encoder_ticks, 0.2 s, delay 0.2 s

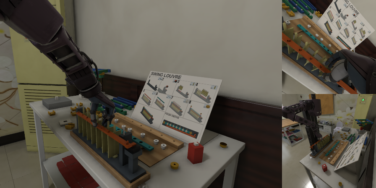R joints 59 82 -97 122 35 -45 66, 371 -310 913, -15 1 -99, 99 -2 -15, 22, tips 12 22 105, 20 56 106, 5 56 106, -9 34 55, -18 33 50. Torso joints 769. Base. Camera 107 -790 1143, 66 71 -23, 74 -68 2
2724,2982,942,3431,2448,1539,2795,22,12,22,105,20,56,106,5,56,106,-9,34,55,-18,33,50,769,0,0,2048

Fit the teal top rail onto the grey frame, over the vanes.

2785,2889,955,3393,2471,1483,2806,22,12,21,105,20,56,106,6,56,106,-9,34,55,-18,33,50,768,0,0,2048
